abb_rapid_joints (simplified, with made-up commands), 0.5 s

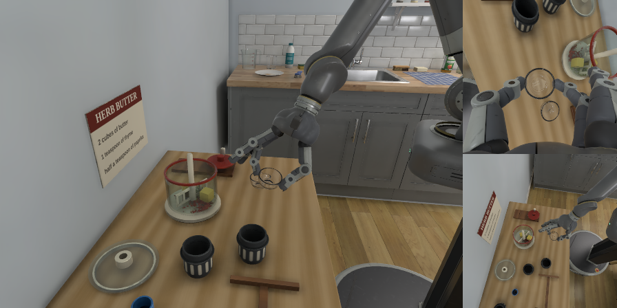R joints 11 24 51 130 -21 9 39, 449 358 100, 22 47 -85, 95 8 29, 52, tips 0 -39 176, 30 99 175, 0 36 178, -30 94 177. Torso joints 742. Base. Camera 203 935 468, 48 -76 -45, -84 -54 0
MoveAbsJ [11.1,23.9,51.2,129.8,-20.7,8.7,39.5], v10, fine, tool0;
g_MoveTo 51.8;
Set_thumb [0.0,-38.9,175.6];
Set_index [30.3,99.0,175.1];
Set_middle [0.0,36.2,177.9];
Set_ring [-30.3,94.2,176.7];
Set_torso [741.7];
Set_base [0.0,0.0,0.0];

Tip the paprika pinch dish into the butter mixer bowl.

MoveAbsJ [18.0,42.3,54.1,125.8,-12.4,8.8,26.8], v150, fine, tool0;
g_MoveTo 37.2;
Set_thumb [0.0,-22.3,171.7];
Set_index [30.3,98.9,175.2];
Set_middle [0.0,11.2,170.9];
